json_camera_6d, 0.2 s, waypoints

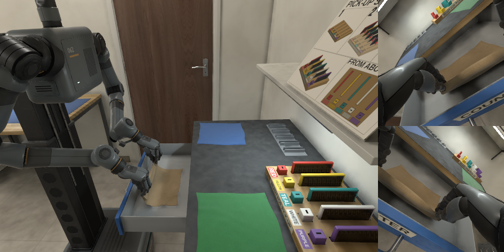R -188 261 867, 15 89 44, 99 -11 -11, 0, tips 16 40 124, 24 50 125, 6 51 125, -13 47 121. L -172 171 1045, 14 88 45, -99 10 10, 0, tips 16 -43 124, 24 -54 126, 6 -53 125, -13 -48 121. Base. Camera 1379, -5 -89 -45
{"right": {"position": [-0.188, 0.261, 0.867], "rotation": [0.047, -0.452, 0.891, 0.988, -0.110, -0.107], "gripper": 0.000, "thumb": [0.016, 0.040, 0.124], "index": [0.024, 0.050, 0.125], "middle": [0.006, 0.051, 0.125], "ring": [-0.013, 0.047, 0.121]}, "left": {"position": [-0.172, 0.171, 1.045], "rotation": [-0.046, 0.458, -0.888, -0.989, 0.104, 0.104], "gripper": 0.000, "thumb": [0.016, -0.043, 0.124], "index": [0.024, -0.054, 0.126], "middle": [0.006, -0.053, 0.125], "ring": [-0.013, -0.048, 0.121]}, "base": [0.000, 0.000, 0.000]}

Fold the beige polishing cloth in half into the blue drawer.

{"right": {"position": [-0.178, 0.264, 0.867], "rotation": [0.047, -0.452, 0.891, 0.983, -0.140, -0.122], "gripper": 0.000, "thumb": [0.022, 0.075, 0.106], "index": [0.022, 0.029, 0.114], "middle": [0.006, 0.040, 0.119], "ring": [-0.013, 0.048, 0.121]}, "left": {"position": [-0.163, 0.173, 1.045], "rotation": [-0.046, 0.453, -0.890, -0.982, 0.141, 0.122], "gripper": 0.000, "thumb": [0.022, -0.081, 0.106], "index": [0.022, -0.031, 0.115], "middle": [0.006, -0.041, 0.119], "ring": [-0.013, -0.048, 0.121]}, "base": [0.000, 0.000, 0.000]}
